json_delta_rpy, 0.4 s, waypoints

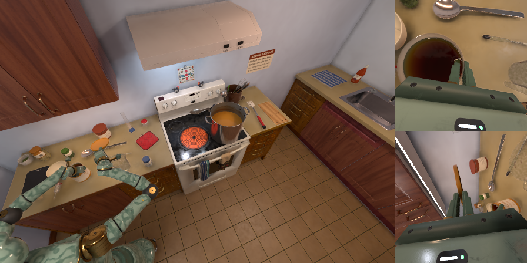R 581 -277 359, 94 19 -26, -26 -5 -96, 9. L 662 -33 127, 55 -9 -83, -25 -97 -6, 8. Base. Camera -188 -676 1234, 58 -22 -79, -39 -92 -3

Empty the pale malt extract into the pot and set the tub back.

{"right": {"position": {"x": -1.4, "y": 0.1, "z": 0.6}, "rotation": {"roll": 0.0, "pitch": -0.1, "yaw": 0.0}, "grip": 0.00}, "left": {"position": {"x": -1.7, "y": 0.6, "z": 4.7}, "rotation": {"roll": 1.7, "pitch": -0.7, "yaw": 0.0}, "grip": 0.00}, "base": {"forward": 0.0, "left": 0.2, "turn_left": 0.0}}
